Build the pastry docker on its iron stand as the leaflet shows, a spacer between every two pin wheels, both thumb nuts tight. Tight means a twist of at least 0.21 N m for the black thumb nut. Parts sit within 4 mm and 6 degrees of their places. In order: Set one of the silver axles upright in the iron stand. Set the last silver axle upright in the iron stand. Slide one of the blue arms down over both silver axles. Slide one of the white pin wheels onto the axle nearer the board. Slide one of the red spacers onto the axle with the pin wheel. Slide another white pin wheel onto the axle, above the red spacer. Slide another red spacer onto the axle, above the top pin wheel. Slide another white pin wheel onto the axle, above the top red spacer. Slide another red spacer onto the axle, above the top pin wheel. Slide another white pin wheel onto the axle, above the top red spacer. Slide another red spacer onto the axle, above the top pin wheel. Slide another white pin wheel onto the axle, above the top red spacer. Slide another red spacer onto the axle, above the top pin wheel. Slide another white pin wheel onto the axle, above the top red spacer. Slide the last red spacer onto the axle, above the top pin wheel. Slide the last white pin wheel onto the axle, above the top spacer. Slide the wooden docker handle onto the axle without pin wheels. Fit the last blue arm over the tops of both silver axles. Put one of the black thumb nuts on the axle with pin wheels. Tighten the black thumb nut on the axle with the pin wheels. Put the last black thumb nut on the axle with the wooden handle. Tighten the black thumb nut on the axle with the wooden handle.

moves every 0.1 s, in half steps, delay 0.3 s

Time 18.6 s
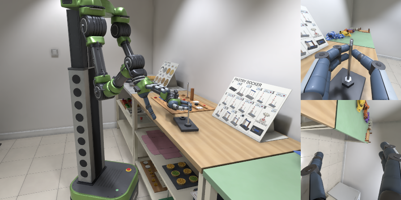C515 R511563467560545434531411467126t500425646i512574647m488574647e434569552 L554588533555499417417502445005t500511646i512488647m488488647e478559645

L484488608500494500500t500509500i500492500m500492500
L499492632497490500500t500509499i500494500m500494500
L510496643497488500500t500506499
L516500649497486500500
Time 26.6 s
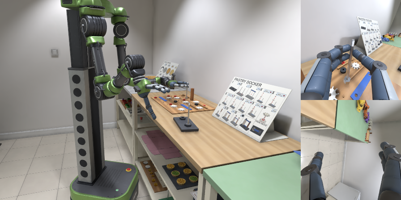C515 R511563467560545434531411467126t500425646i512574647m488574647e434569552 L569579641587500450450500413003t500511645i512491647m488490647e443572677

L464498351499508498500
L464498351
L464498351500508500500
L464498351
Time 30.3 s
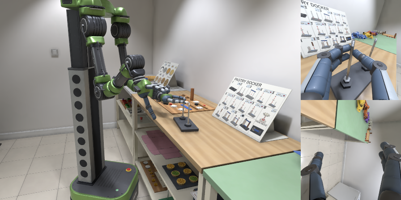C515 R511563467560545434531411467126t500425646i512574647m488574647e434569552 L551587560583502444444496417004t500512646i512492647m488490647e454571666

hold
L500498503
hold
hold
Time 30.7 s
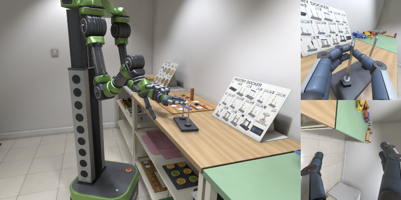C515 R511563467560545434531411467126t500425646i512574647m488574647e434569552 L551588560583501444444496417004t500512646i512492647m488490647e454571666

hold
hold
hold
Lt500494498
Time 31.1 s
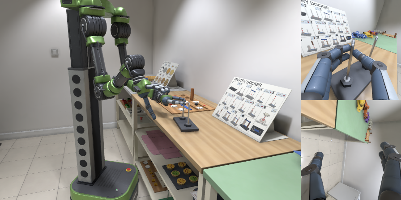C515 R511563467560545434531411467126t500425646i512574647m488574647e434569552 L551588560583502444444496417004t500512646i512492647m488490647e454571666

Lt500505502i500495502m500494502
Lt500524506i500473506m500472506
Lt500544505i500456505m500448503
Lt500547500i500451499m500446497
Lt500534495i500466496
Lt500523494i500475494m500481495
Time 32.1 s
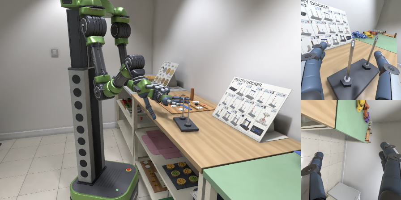C515 R511563467560545434531411467126t500425646i512574647m488574647e434569552 L551588560583502444444496417126t500573647i512429648m488427647e454571666

L463482524500500497500t500488500i500511500m500512500
L457466526504502485500i500510499
L467450519508504470500t500489499i500510499m500511499
L481440508512504459500t500490499i500510499m500510499
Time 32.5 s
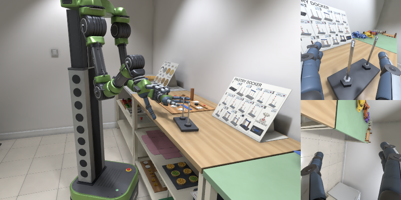C515 R511563467560545434531411467126t500425646i512574647m488574647e434569552 L550588561583502444444496417124t500572646i512430647m488430647e452571668

L494438499513506453500t500489500i500512500m500511500
L501438494515506452500t500488500i500512500m500512500
L503438490517506451500t500488497i500513497m500512497
L503440490517504451500t500488493i500512492m500512492
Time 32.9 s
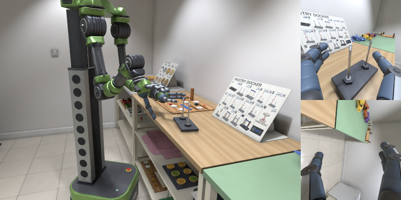C515 R511563467560545434531411467126t500425646i512574647m488574647e434569552 L545580563581492442443508418095t500557645i512444646m488445646e449572671

L501440492517504451500t500487485i500513485m500513485
L501442492517504451500t500488487i500511487m500512487
L500446493518506453500t500489491i500511492m500511492
L500450493518506453500t500499500i500499500m500499500
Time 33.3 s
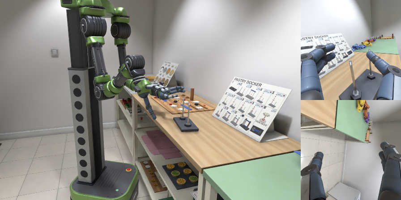C515 R511563467560545434531411467126t500425646i512574647m488574647e434569552 L546571562575476439446530422062t500541641i512461641m488461641e451571669

L497454492518506453500t500496498i500504499m500503499
L497456492518504453500t500498499i500501499m500501499
L495458494518504453500t500496497i500504498m500504498
L495462494521504453500t500497500i500503500m500503500
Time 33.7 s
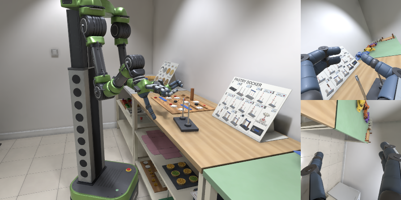C515 R511563467560545434531411467126t500425646i512574647m488574647e434569552 L546561560564463433455553428043t500531631i512470632m488470632e453571668

L494466495521504453500t500499500i500501500m500501500
L494470495521504453500t500499501i500501501m500501501
L495474496522504455500t500498500i500501500m500502500
L496476495522504455500t500500501i500500501m500500501
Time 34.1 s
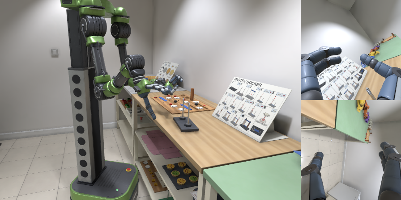C515 R511563467560545434531411467126t500425646i512574647m488574647e434569552 L545555558552455427470570435035t500527629i512474630m488474630e455571666

L498480497524504455500i500501500m500501500
L496486498524506455500
L497490500524504455500
L497494500524504455500
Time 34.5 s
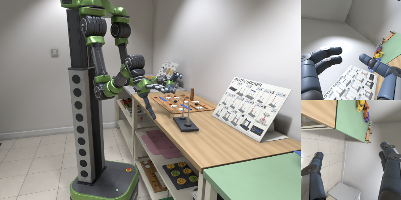C515 R511563467560545434531411467126t500425646i512574647m488574647e434569552 L544552557540453422485581443034t500526630i512474631m488475631e457570665

L498496501526504457500
L498500501527506459500
L501506504528506457500
L504510505530506459500
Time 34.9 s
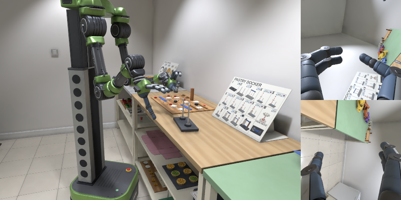C515 R511563467560545434531411467126t500425646i512574647m488574647e434569552 L543550556525456414508590457034t500526630i512475631m488475631e460570664

L506514508530504459500
L506518508531504461500
L507520510532504459500
L509524513534506461500
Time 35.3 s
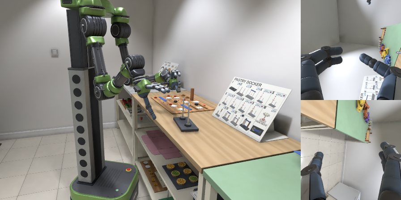C515 R511563467560545434531411467126t500425646i512574647m488574647e434569552 L544552556515465408525592469034t500526630i512475631m488475631e462569663

L512528516535506463500
L512532521536506464500
L515536524536506464500
L517538527537506466500
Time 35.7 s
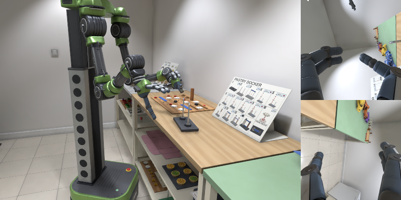C515 R511563467560545434531411467126t500425646i512574647m488574647e434569552 L545556557506479402544588484034t500526630i512475631m488475631e464569663

L519542530538506468500
L521544532539508469500
L521546536539508469500
L524548540541508471500
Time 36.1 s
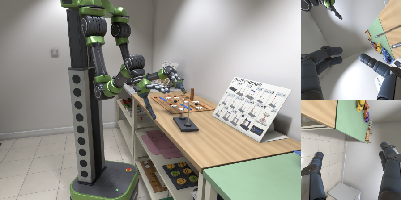C515 R511563467560545434531411467126t500425646i512574647m488574647e434569552 L547562561500498400560580499034t500526630i512475631m488475631e466568662

L524548544542508472500
L525550549543508474500
L526550553544508476500
L525552559545508477500
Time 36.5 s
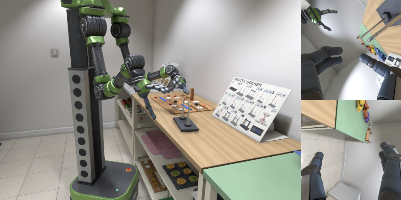C515 R511563467560545434531411467126t500425646i512574647m488574647e434569552 L551570566498520402573568512034t500526630i512475631m488475631e468568662

L526552563546508479500
L526552567546508479500
L527552572548508481500
L527550575547508483500
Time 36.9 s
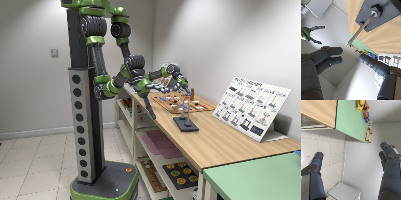C515 R511563467560545434531411467126t500425646i512574647m488574647e434569552 L555579574497543410581553523034t500526630i512475631m488475631e469567662

L524548578548508485500
L524546584549508487500
L523544587551510488500
L521542591551510493500
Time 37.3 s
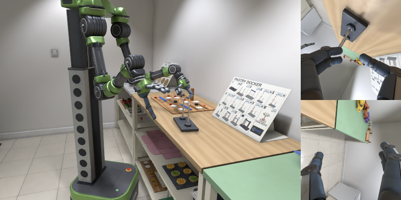C515 R511563467560545434531411467126t500425646i512574647m488574647e434569552 L560589587499567426588536531034t500526630i512475631m488475631e471567662

L519540595550510494500
L517536599551508495500
L515532600552508497500
L514526601550508498500
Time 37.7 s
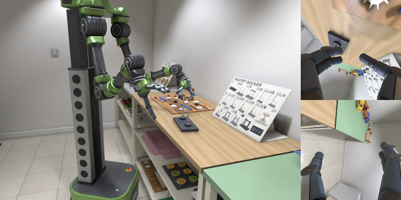C515 R511563467560545434531411467126t500425646i512574647m488574647e434569552 L563595599500583444591524534034t500526630i512475631m488475631e472566662

L510524603552508500500
L509522605550508501500
L508522600548508502500
L506524587541506502500
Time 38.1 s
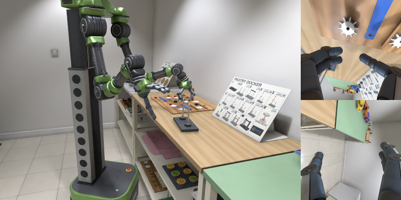C515 R511563467560545434531411467126t500425646i512574647m488574647e434569552 L566601616499595468593513535034t500526630i512475631m488475631e474566663

L503528566531504502500
L500522542521502502500
hold
hold
